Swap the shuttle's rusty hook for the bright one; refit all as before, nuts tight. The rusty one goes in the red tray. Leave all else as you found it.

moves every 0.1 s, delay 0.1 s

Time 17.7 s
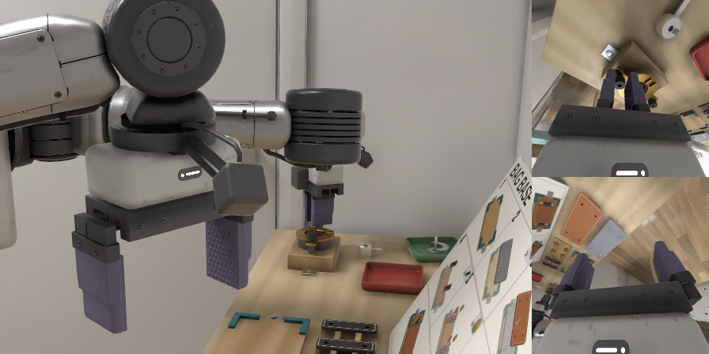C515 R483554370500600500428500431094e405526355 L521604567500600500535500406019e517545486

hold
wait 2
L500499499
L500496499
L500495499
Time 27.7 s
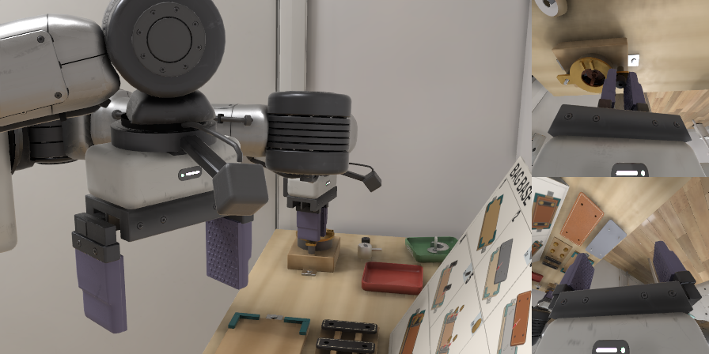C515 R483554370500600500428500431094e405527355 L517604546500600500457500410015e512543466

L500500500500497500500
L500500500500485500500
L500500500500472500500
L500500500500465500500
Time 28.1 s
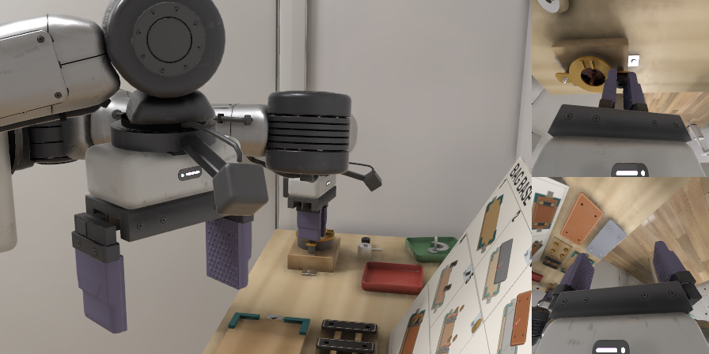C515 R483554370500600500428500431094e405527355 L517604546500600500471500404015e512543466

L500500500500464500500
L500500500500464500500
L500500500500466500500
L500500500500478500500
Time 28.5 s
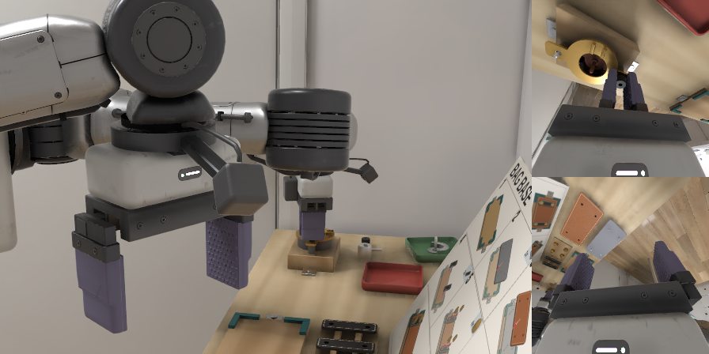C515 R483554370500600500428500431094e405527355 L517604546500600500523500403015e512542466

hold
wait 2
L500500500500500500510
L500500500500500500504
hold
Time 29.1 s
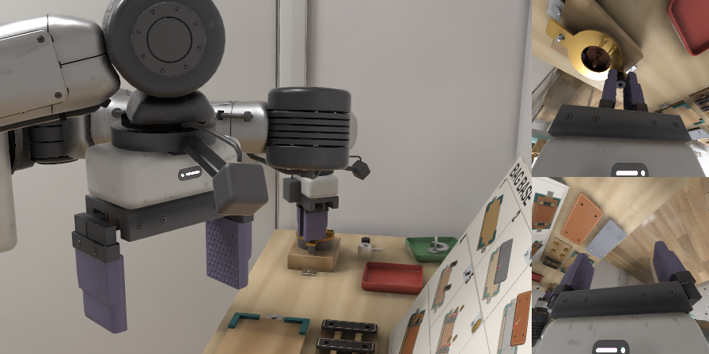C515 R483554370500600500428500431094e405527355 L517604546500600500535500406015e512542466

hold
hold
hold
L500500501
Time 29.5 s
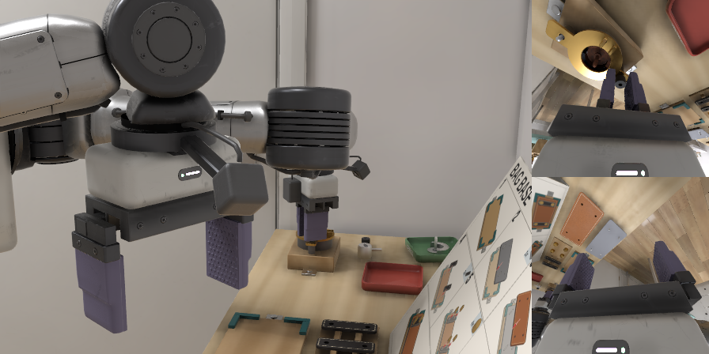C515 R483554370500600500428500431094e405527355 L517604546500600500535500406019e512542466

L499500503
L502500504
L510500506
L513500505
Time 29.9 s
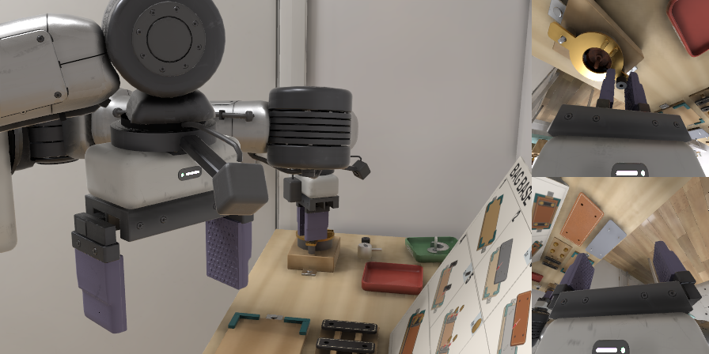C515 R483554370500600500428500431094e405527355 L519604547500600499535499406019e512542468

L509500500
L500500495
L490500492
L484500492
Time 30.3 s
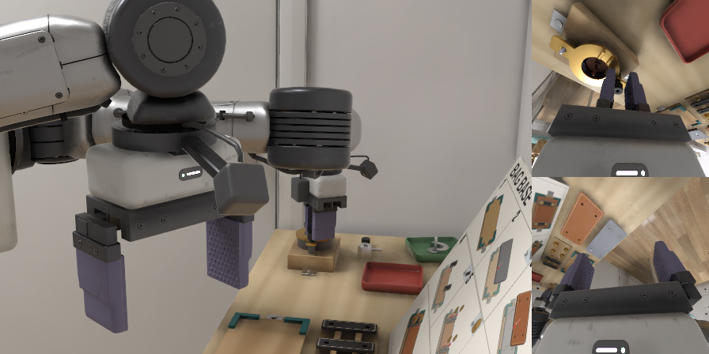C515 R483554370500600500428500431094e405527355 L519604546500600500535500406019e512542467

L482500491
L485500495
L491501501
L500501505
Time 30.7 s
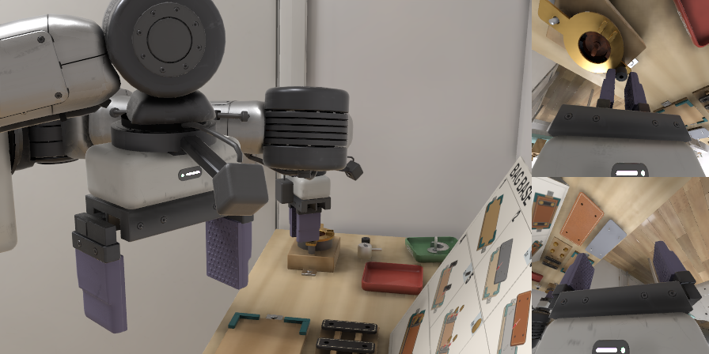C515 R483554370500600500428500431094e405527355 L514604545500600500535500406019e511542465

L510500508
L516499508
L518499509
L515500505
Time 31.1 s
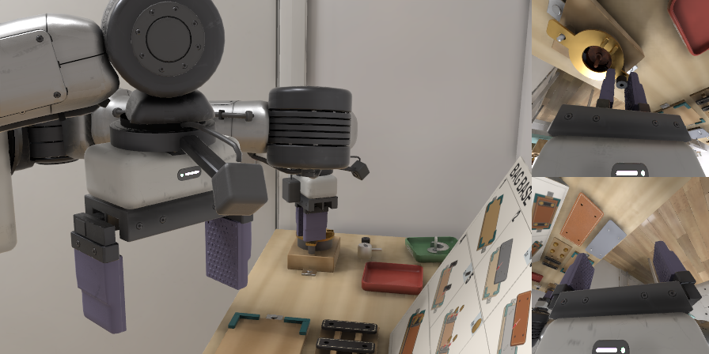C515 R483554370500600500428500431094e405527355 L519604547500600499535499406019e512542468

L509500499
L500500495
L491500492
L484500492
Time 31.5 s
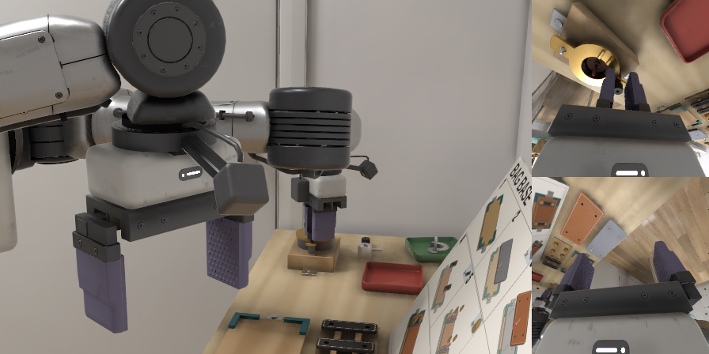C515 R483554370500600500428500431094e405527355 L519604546500600500535500406019e512542466

L482500491
L485500494
L491500501
L500500505
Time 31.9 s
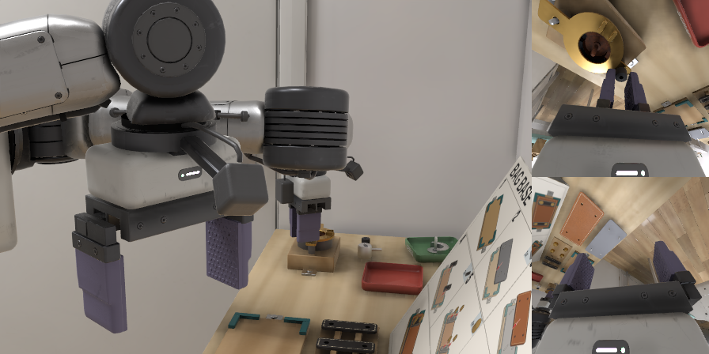C515 R483554370500600500428500431094e405527355 L514604545500600500535500406019e511542465

L510500508
L516500508
L518500508
L515500505
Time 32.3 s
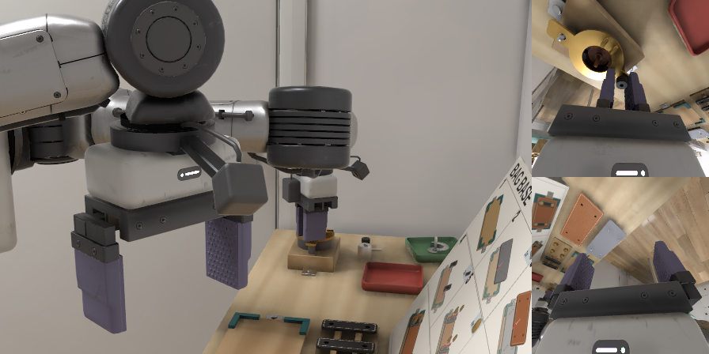C515 R483554370500600500428500431094e405527355 L519604547500600499535500406019e512542468

L509500499
L500500495
L490500492
L484500492
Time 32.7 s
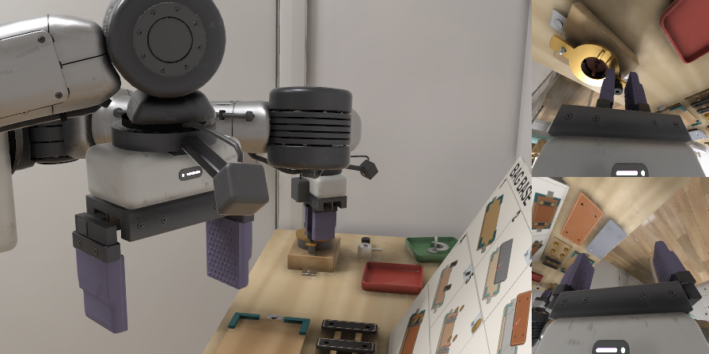C515 R483554370500600500428500431094e405527355 L519604546500600500535500406019e512542466

L482500491
L485500495
L491501500
L500501505
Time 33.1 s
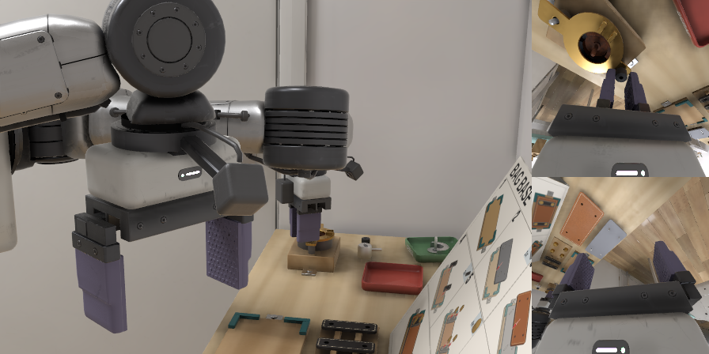C515 R483554370500600500428500431094e405527355 L514604545500600500535500406019e511541465

L509500508
L516499508
L518499509
L515499505
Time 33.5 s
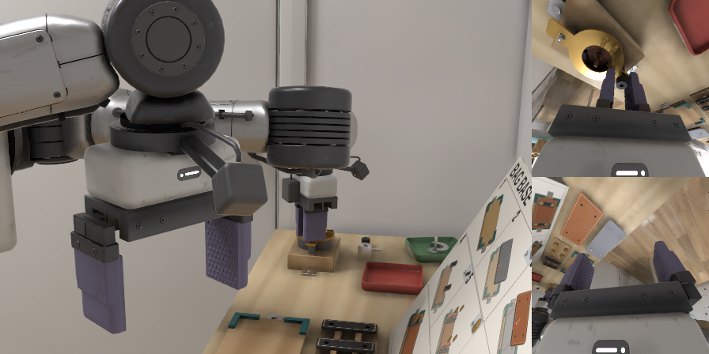C515 R483554370500600500428500431094e405527355 L519604547500600499535499406019e512542468

L509500499
L500500495
L491500493
L488500494
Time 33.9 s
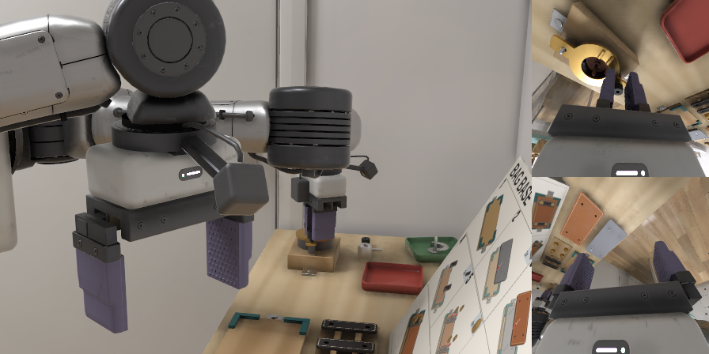C515 R483554370500600500428500431094e405527355 L519604546500600500535500406019e512542467

L492500498
L497500501
hold
L500500501
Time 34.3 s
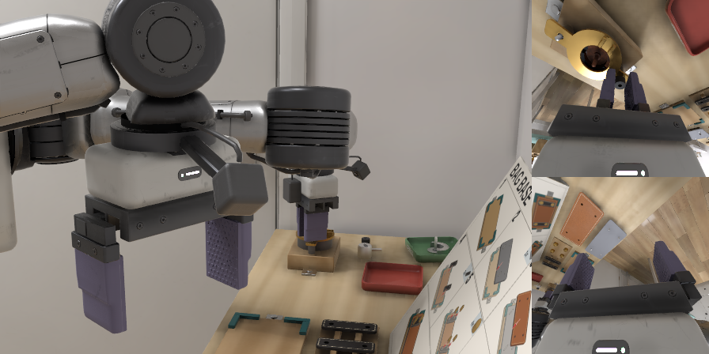C515 R483554370500600500428500431094e405527355 L517604546500600500535500406019e512542466

hold
hold
L500500500500500500482
hold
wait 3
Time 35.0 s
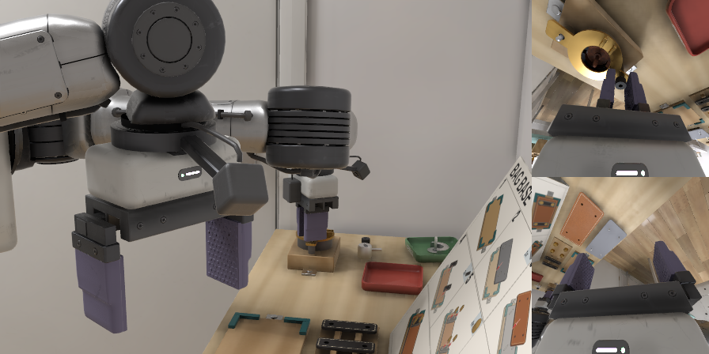C515 R483554370500600500428500431094e405527355 L517604546500600500535500406015e512542466

hold
L500499500
L500496500
L500496500
hold
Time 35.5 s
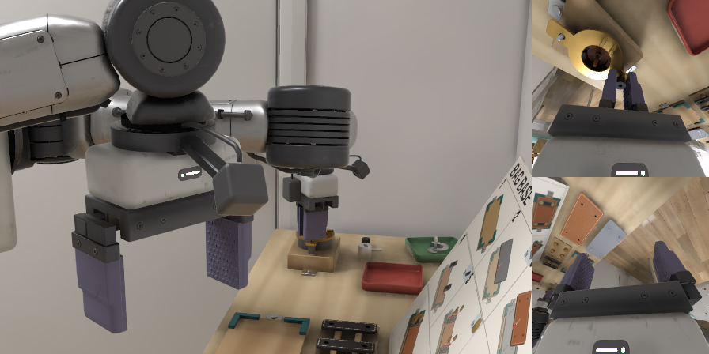C515 R483554370500600500428500431094e405527355 L517603546500600500535500406015e512541466

hold
L500491499
L499483497500502500500
L499485491500506500500
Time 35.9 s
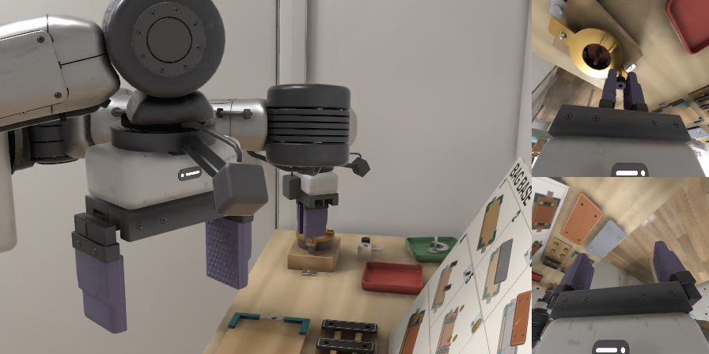C515 R483554370500600500428500431094e405527355 L517601546500600500535500406015e511539465

L497494485500511500500
L496505480500515500500
L496513477500517500500
L495517475500517500500
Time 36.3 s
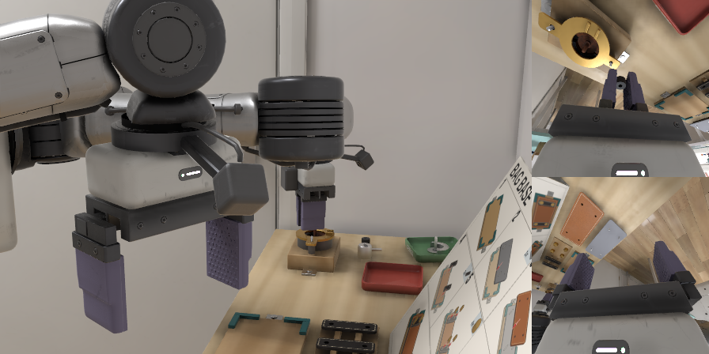C515 R483554370500600500428500431094e405527355 L516600539500600500518500402015e508539458

L495518475500518500500
L495519475500518500500
L496521476500517500500
L497524482500513500500
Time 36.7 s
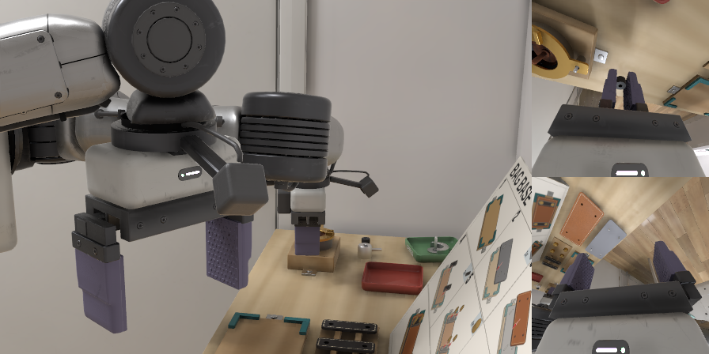C515 R483554370500600500428500431094e405527355 L514608528500600500492500400015e502544449

L498525489500508500500
L499520495500504500500
L500512498
hold
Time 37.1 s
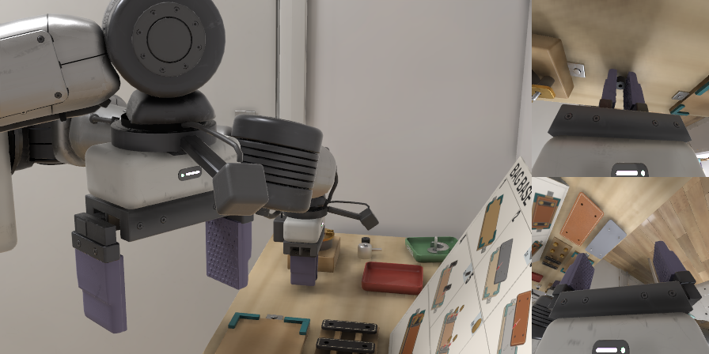C515 R483554370500600500428500431094e405527355 L513617524500600500481500402015e501549446

L501501500
hold
hold
L500501500500500500512
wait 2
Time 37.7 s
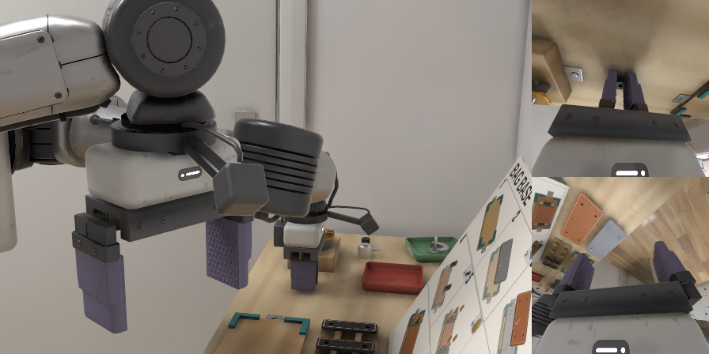C515 R483554370500600500428500431094e405527355 L514617524500600500481500402015e501549446

hold
hold
hold
L500498501
L500491501
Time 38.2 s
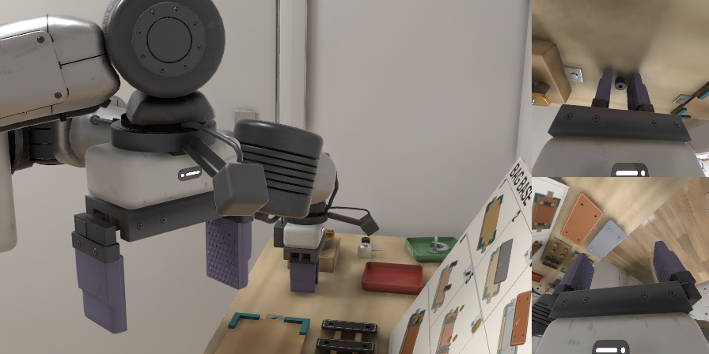C515 R483554370500600500428500431094e405527355 L514618524500600500481500402027e501549447

L501482503
L505473510
L508469520
L513471531
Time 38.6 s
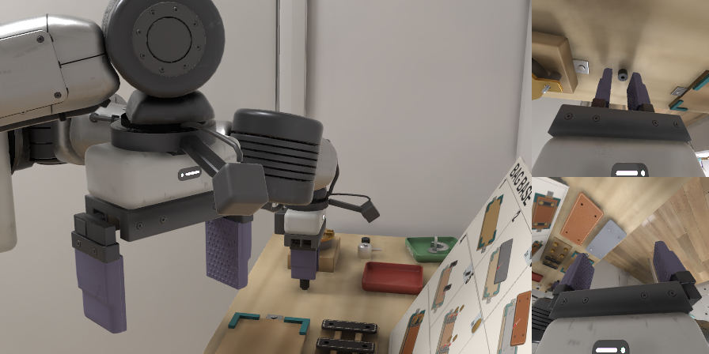C515 R483554370500600500428500431094e405527355 L515609527500600500481500402027e503543450

L515477539
L517481542
L517484542
L515491537
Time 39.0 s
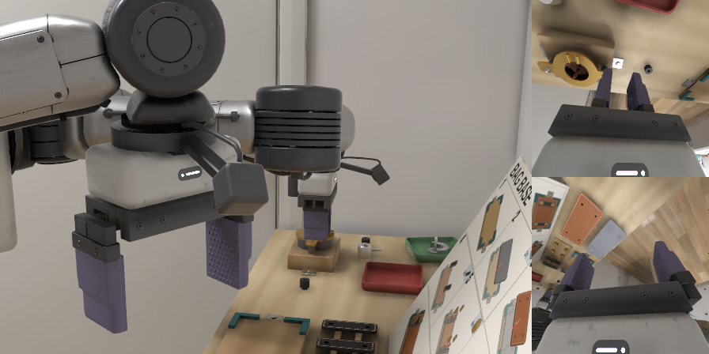C515 R483554370500600500428500431094e405527355 L521599543500600500481500402027e511540466

L512500530
L508512520
L504520511
L501519504
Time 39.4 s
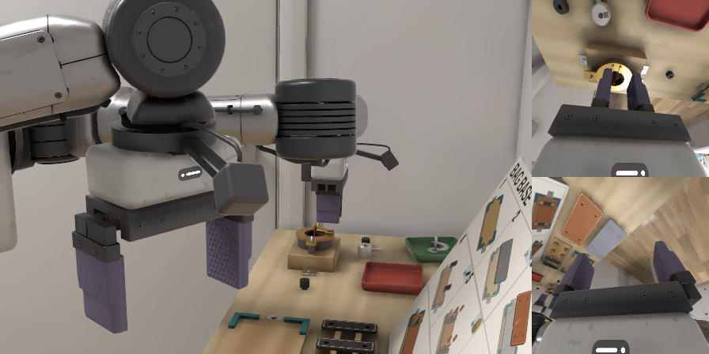C515 R483554370500600500428500431094e405527355 L526601555500600500481500402027e515542475

L500514501
L500507499
L500502499
hold
